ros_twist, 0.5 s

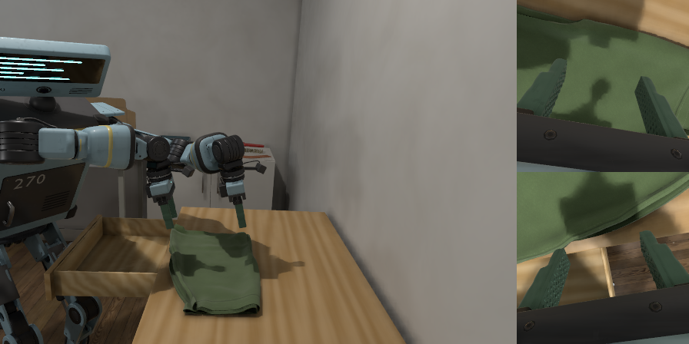R 552 97 936, 20 13 -97, 60 -80 1, 71. L 710 220 942, 18 13 -97, 61 -79 1, 70. Base. Camera 1283 -673 1370, -49 83 -26, 85 52 6

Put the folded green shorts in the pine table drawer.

right_twist: {linear: {x: 0.000, y: 0.000, z: -0.088}, angular: {x: 0.00, y: 0.00, z: 0.00}}
right_gripper: {position: 0.071}
left_twist: {linear: {x: 0.001, y: -0.001, z: -0.086}, angular: {x: 0.00, y: 0.00, z: 0.00}}
left_gripper: {position: 0.070}
cmd_vel: {linear: {x: 0.000, y: 0.000}, angular: {z: 0.000}}
